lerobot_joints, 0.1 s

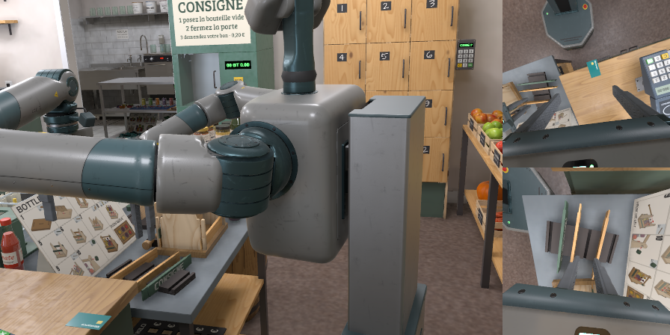R joints 93 37 -111 95 -90 70 -33, 634 -221 131, 1 -1 -100, 100 2 1, 34. L joints 99 32 -82 110 -79 99 -101, 544 120 360, 0 0 -100, 0 100 0, 128. Torso joints 746. Base. Camera -264 891 724, 42 -87 -28, -91 -42 -5
{"right_j1.pos": 92.5, "right_j2.pos": 36.7, "right_j3.pos": -111.0, "right_j4.pos": 95.2, "right_j5.pos": -90.4, "right_j6.pos": 70.4, "right_j7.pos": -32.6, "right_grip.pos": 27, "left_j1.pos": 98.7, "left_j2.pos": 32.1, "left_j3.pos": -82.3, "left_j4.pos": 110.0, "left_j5.pos": -78.9, "left_j6.pos": 98.9, "left_j7.pos": -100.7, "left_grip.pos": 100, "t1.pos": 745.7, "forward.pos": 0.0, "left.pos": 0.0, "turn_left.pos": 0.0}

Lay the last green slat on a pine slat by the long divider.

{"right_j1.pos": 91.4, "right_j2.pos": 38.2, "right_j3.pos": -114.0, "right_j4.pos": 107.1, "right_j5.pos": -96.0, "right_j6.pos": 67.5, "right_j7.pos": -19.0, "right_grip.pos": 27, "left_j1.pos": 98.8, "left_j2.pos": 32.1, "left_j3.pos": -82.3, "left_j4.pos": 109.9, "left_j5.pos": -78.8, "left_j6.pos": 99.0, "left_j7.pos": -100.8, "left_grip.pos": 100, "t1.pos": 744.2, "forward.pos": 0.1, "left.pos": 0.2, "turn_left.pos": 0.0}
